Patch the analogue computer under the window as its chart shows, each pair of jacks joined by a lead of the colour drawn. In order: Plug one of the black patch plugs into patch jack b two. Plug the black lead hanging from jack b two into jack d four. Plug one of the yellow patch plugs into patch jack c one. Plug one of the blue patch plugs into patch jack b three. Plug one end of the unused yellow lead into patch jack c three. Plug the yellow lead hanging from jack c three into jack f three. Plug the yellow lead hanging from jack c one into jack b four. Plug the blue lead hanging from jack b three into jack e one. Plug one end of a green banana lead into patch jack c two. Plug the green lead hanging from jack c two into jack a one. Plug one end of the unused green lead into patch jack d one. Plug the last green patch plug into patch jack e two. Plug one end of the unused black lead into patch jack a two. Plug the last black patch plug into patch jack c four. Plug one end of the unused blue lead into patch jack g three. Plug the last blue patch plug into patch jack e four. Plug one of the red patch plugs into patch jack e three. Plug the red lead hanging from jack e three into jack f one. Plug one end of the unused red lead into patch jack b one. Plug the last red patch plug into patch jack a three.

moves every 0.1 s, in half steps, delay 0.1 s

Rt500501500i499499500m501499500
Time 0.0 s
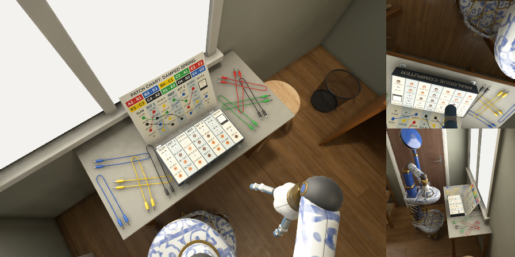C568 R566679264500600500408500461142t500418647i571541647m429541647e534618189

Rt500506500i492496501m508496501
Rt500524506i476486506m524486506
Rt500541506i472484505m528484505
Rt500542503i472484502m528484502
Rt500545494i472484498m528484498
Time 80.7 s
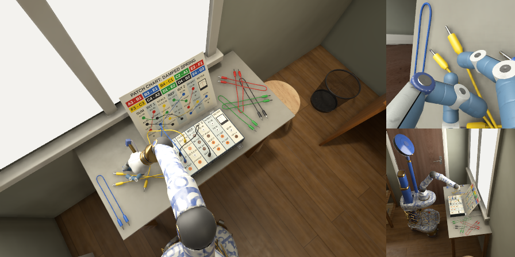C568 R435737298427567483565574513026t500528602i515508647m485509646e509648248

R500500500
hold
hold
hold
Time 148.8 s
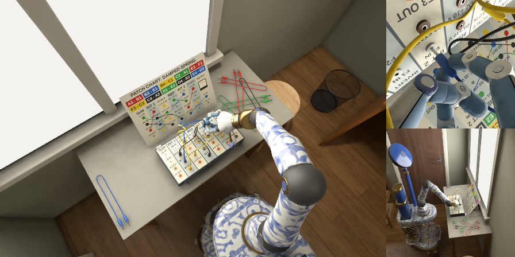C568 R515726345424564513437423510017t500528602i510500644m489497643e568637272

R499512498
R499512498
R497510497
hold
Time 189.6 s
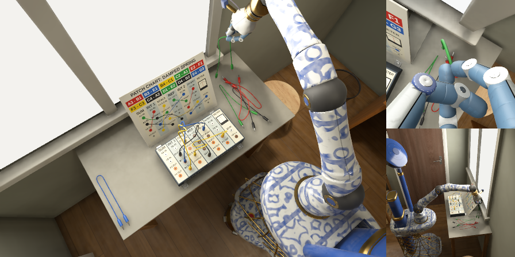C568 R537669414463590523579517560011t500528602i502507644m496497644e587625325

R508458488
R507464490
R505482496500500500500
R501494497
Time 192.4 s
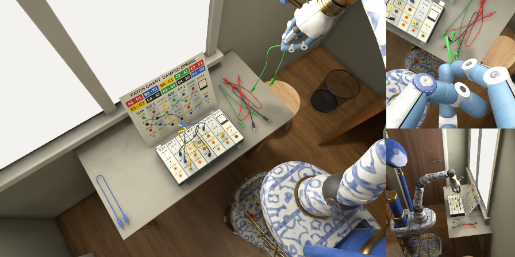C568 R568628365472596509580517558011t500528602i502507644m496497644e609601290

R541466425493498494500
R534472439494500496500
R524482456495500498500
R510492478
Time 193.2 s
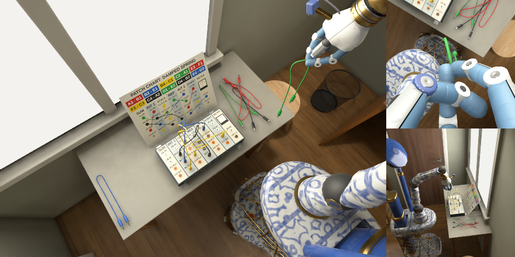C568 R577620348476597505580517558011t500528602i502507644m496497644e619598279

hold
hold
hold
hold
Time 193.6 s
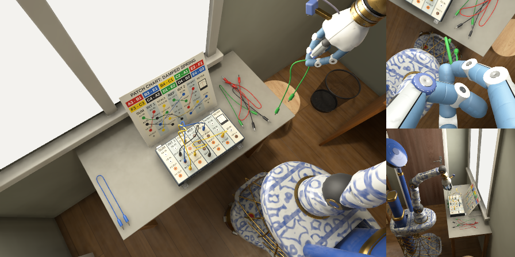C568 R577620348476597505580517558011t500528602i502507644m496497644e619598279

hold
hold
hold
hold
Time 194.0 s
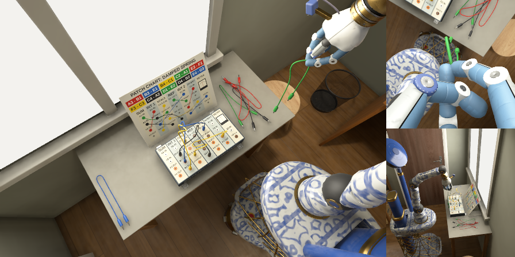C568 R577620348476597505580517558011t500528602i502507644m496497644e619598279

hold
hold
hold
hold
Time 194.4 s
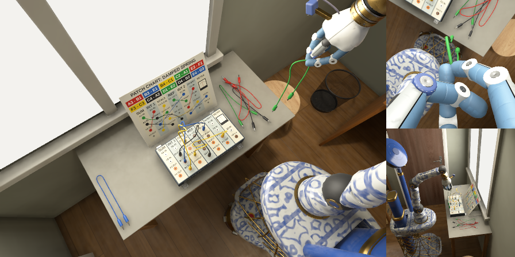C568 R577620348476597505580517558011t500528602i502507644m496497644e619598279

hold
hold
hold
hold
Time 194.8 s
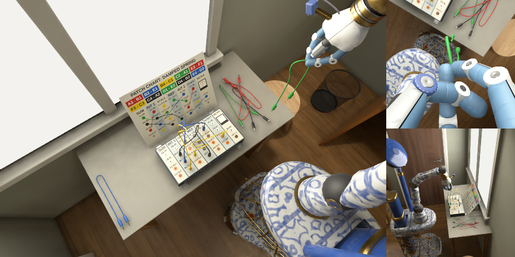C568 R577620348476597505580517558011t500528602i502507644m496497644e619598279

hold
hold
hold
hold
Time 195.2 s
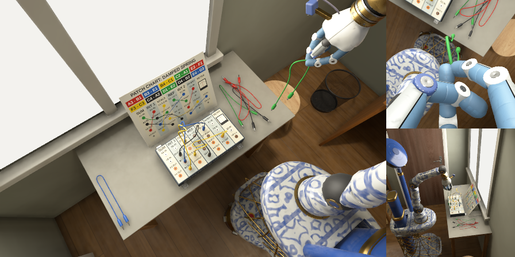C568 R577620348476597505580517558011t500528602i502507644m496497644e619598279

hold
B500501500
B500505500
B500510500
R497500499 B500516500
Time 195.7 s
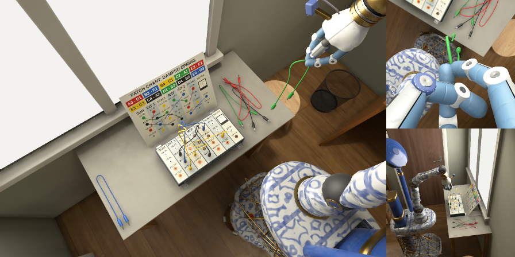C568 R577620348476597504580517558011t500528602i502507644m496497644e618598278

B500521500
B500526500
B500531500
B500535501
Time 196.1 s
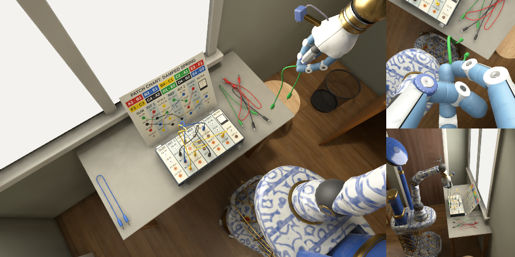C568 R568620342476597504580517558011t500528602i502507644m496497644e608598271

B500539501
B500543500
B500546500
B500549500
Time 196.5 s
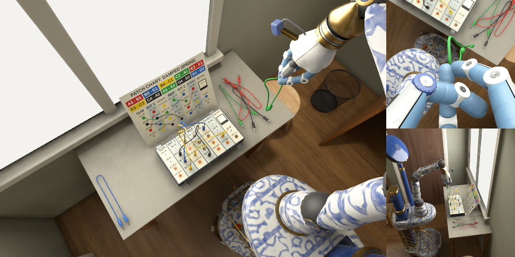C568 R555620333476597504580517558011t500528602i502507644m496497644e597598264

B500551501
B500552501
B500554500
B500554500
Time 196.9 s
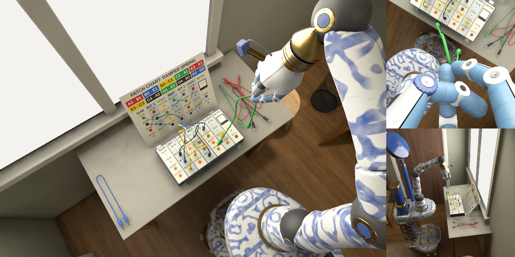C568 R534620318476597504580517558011t500528602i502507644m496497644e574598247

B500553501
B500552501
B500551500
B500549500
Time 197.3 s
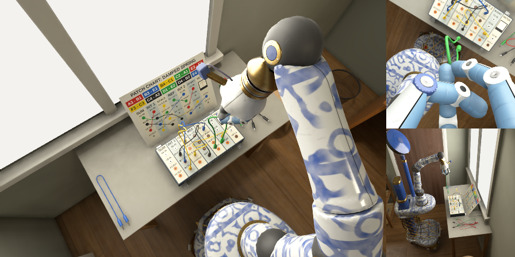C568 R517620306476597504579517558011t500528602i502507644m496497644e559598237

B500547500
B500544500
B500540500
B500536501
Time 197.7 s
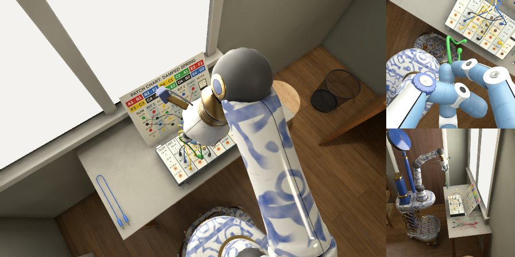C568 R500620294476597504579517558011t500528602i502507644m496497644e542598225

B500531501
B500527500
B500522500
B500517500
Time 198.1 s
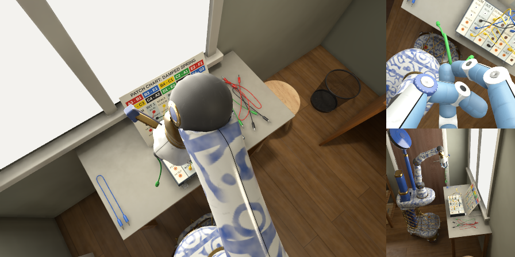C568 R488620285476597504579517558011t500528602i502507644m496497644e531598217

B500511500
B500505500
hold
hold
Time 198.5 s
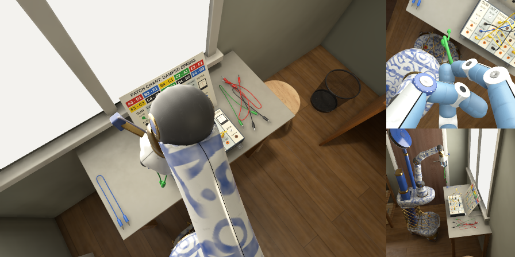C568 R484620282476597504579517558011t500528602i502507644m496497644e526598213

hold
hold
hold
hold
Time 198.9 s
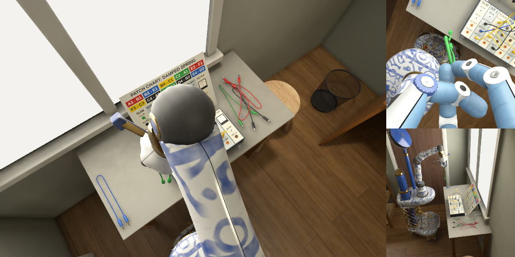C568 R484620282476597504579517558011t500528602i502507644m496497644e526598214

hold
hold
hold
hold
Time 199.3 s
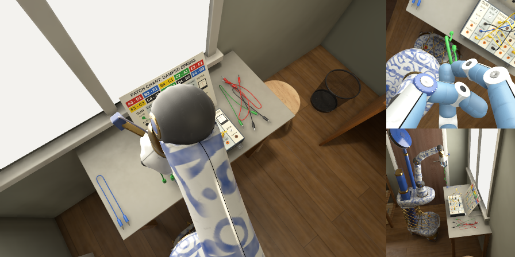C568 R484620282476597504579517558011t500528602i502507644m496497644e526598214

hold
hold
hold
hold
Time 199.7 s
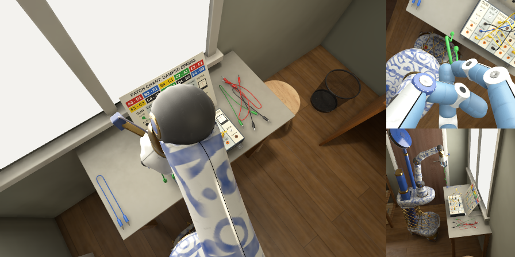C568 R484620282476597504579517558011t500528602i502507644m496497644e526598214

hold
hold
hold
hold
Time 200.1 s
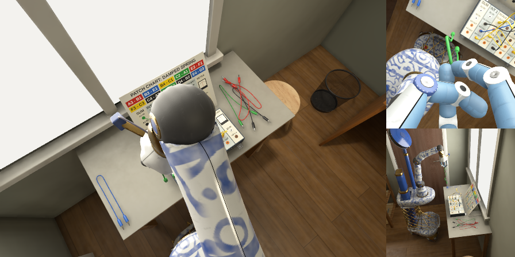C568 R484620282476597504579517558011t500528602i502507644m496497644e526598214

hold
R497502499
R485510491
R470520483
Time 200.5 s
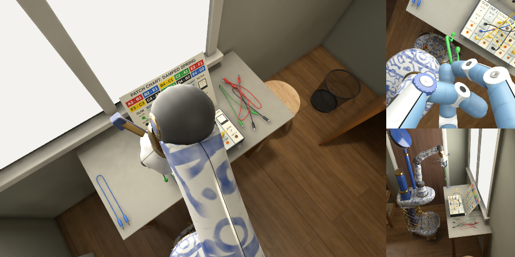C568 R484621282476597504579517558011t500528602i502507644m496497644e527598213

R455532472503500501500
R443542466
R439544462505500502500
R437544463505500502500
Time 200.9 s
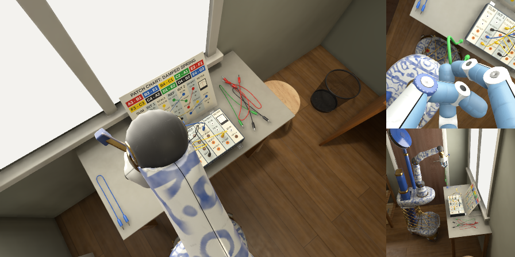C568 R475628277476597505579516559011t500528602i502507644m496497644e529598210

R440546464503502503500
R441550465503502503500
R444556468506500504500
R451562474
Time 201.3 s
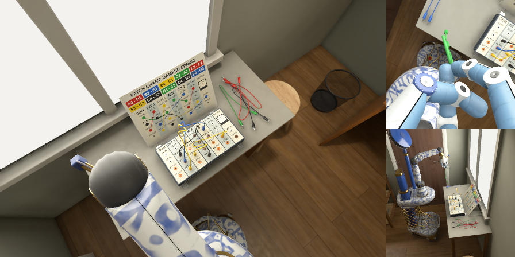C568 R461638268475596509580515558011t500528602i502507644m496497644e532598207

R462570480503500503500
R471578484503500503500
R481582491506500504500
R487582499
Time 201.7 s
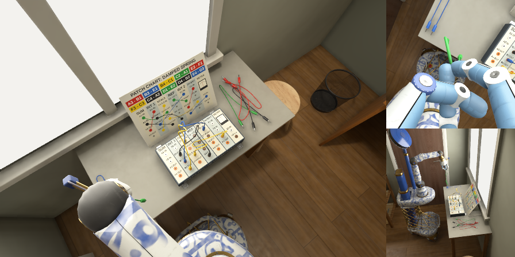C568 R451656263473596513579515559011t500528602i502507644m496497644e532598205

R491584509503502503500
R490582518505502502500
R492576530
R493570543503500501500
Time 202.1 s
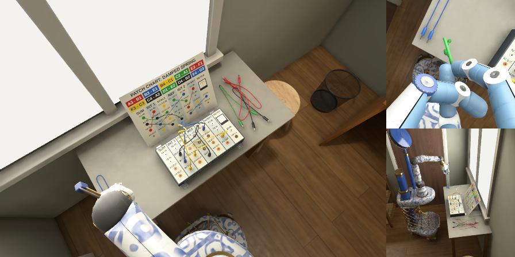C568 R449675266472595516580514559011t500528602i502507644m496497644e528598208

R494566555
R494564560
R491562559501500502500
R487562559
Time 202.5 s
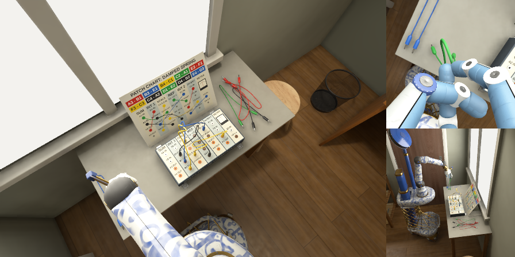C568 R447688276472595517580513559011t500528602i502507644m496497644e520599214

R485562559
R485562559
R482562558
R479562556
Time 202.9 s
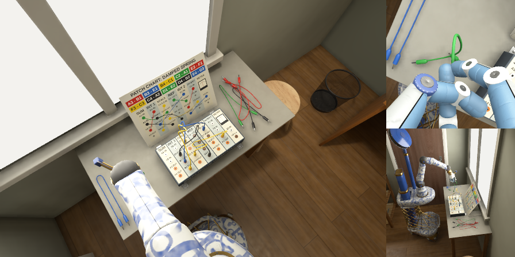C568 R444702289472594516580514559011t500528602i502507644m496497644e508602225

R475564553
R475564553
R471564553
R468562550
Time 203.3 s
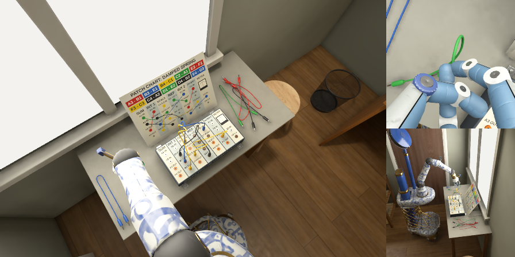C568 R439716301472594517580513559011t500528602i502507644m496497644e497610238

R465562549
R464562547
R463562545
R466560542
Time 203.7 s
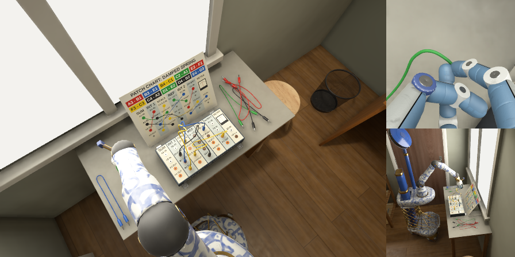C568 R431732313472595517580513559011t500528602i502507644m496497643e486624252

R475552531
R485540520
R493520508
hold
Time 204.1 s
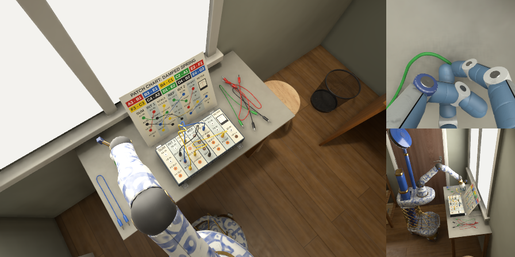C568 R426742318472594517580513559011t500528602i502507644m496497643e482632257

hold
R500500500
Ri513502502m492510503
Rm489512503
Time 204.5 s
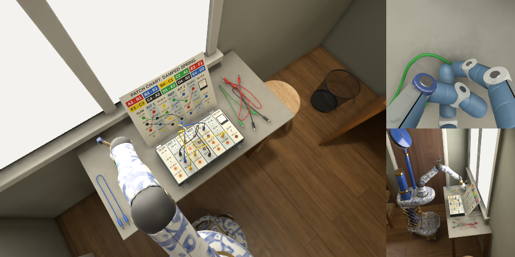C568 R426743318471594517580513559011t500528602i502507644m496497643e482632258

hold
hold
hold
hold
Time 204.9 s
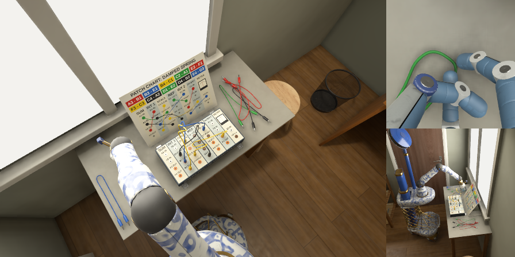C568 R426743318471594517580514559023t500528602i514509646m488507645e482632258

hold
hold
Rm498501501
hold
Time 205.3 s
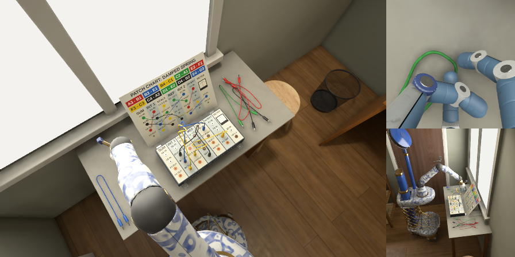C568 R426743318471594517580514559024t500528602i515509646m487507645e482632258

hold
R505482496497486493500
R509466487491470484500
R516464473484450474500
R524470461477430469500
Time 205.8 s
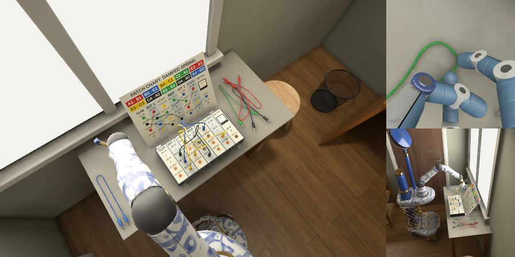C568 R427738316477597509570510570025t500528602i515509646m486508646e483631257

R527476457469422470500
R530480454463420475500
R530482454457420482500
R529482452452422486500
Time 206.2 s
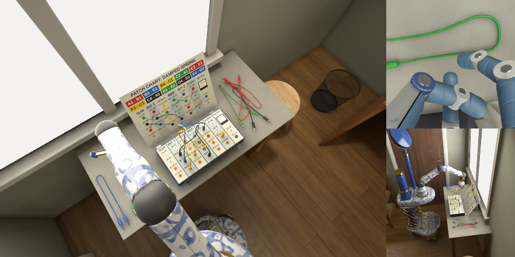C568 R435733304504597475516524596025t500528602i515509646m486508646e482639264

R529486452447424493500
R529492452445430499500
R527506457450444501500
R525520463460458503500
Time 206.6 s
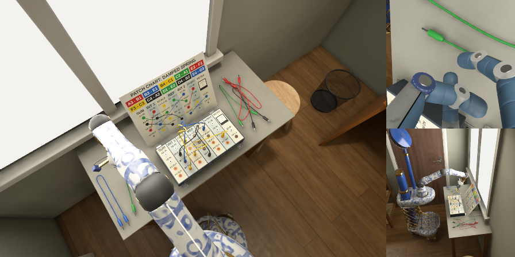C568 R441731294524584452474554580025t500528602i515509646m486508646e480650269

R519532469477478502500
R514534476491492500500
R505520487
R501506497
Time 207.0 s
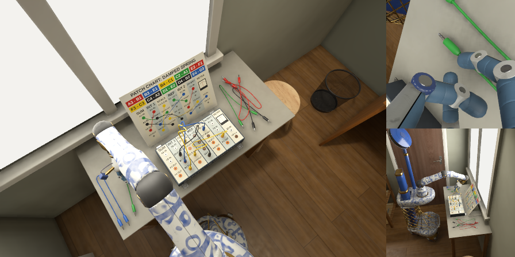C568 R445737288532576444462565566025t500528602i515509646m486508646e478656271

hold
hold
R505504487500502500500
R511508475
R512508473500502500500
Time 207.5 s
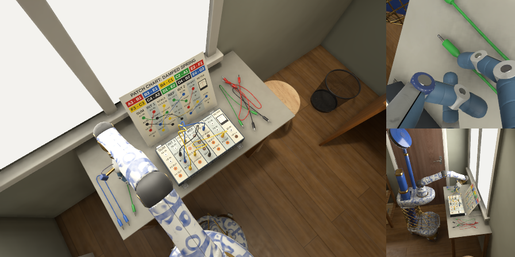C568 R446738286531576443463565567025t500528602i515509646m486508646e479654270

R512512473500504500500
R508520479
R504528489500502500500
R501530497
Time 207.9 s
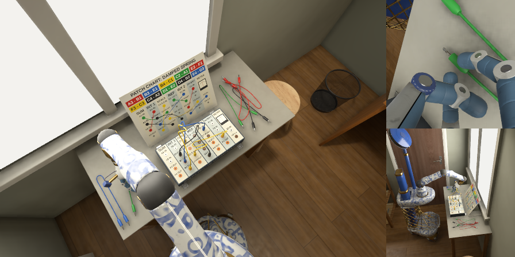C568 R448741281530576443464565567025t500528602i515509646m486508646e480651270

R502528499
R501518497m499503501
Ri502509504m497509504
R503512497i504516506m495516506
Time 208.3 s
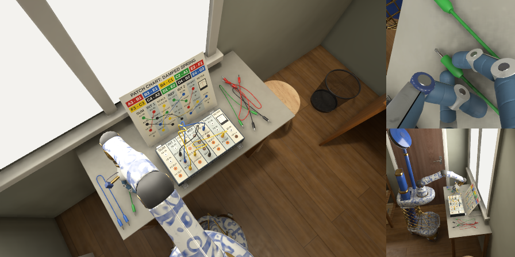C568 R448745281530576443465564568021t500528602i513503644m487502644e479653270

R503512497500500500500i503520506m495522506
Ri504525506m494527506
Ri489509501m509510502
Ri476497489m524498489
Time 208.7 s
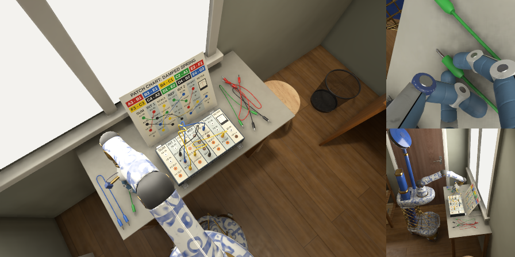C568 R448744281530576443464564568021t500528602i513505646m487505646e479653270

hold
hold
hold
Rm521503491
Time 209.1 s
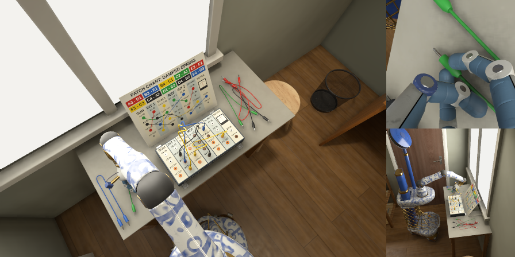C568 R448745281530577443465564568017t500528602i510501644m489501644e479653270

hold
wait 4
R503488497
R503460497500500500500
R504422498501498508500
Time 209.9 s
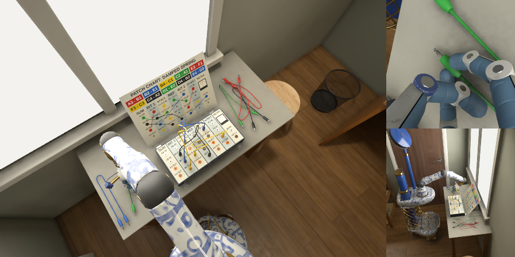C568 R448744281530577443465564568017t500528602i510503645m489503645e480652270

R508398503503494516500i479498488m521499489
R530390517507490530500i479498489m521496489
R555394534511484543500
R580408545517480552500
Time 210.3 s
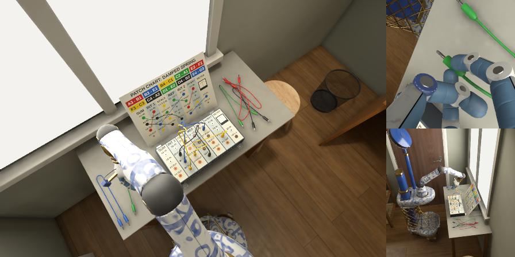C568 R450724283522582447454556568017t500528602i509504645m490506646e489635265

R590422554521476556500i478498489m522496488
R595428556524474559500
R595434556525474557500
R596434558529474555500
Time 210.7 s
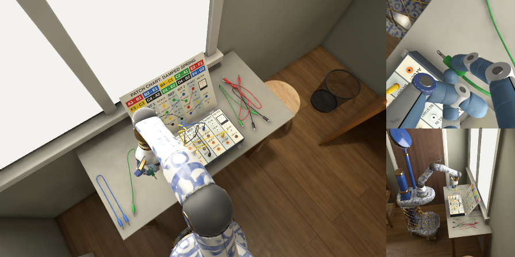C568 R468706294492592462425520563017t500528602i509504646m490506646e513615256

R596434558533472553500
R598434557536472552500
R596438558538474551500
R599448559542476549500
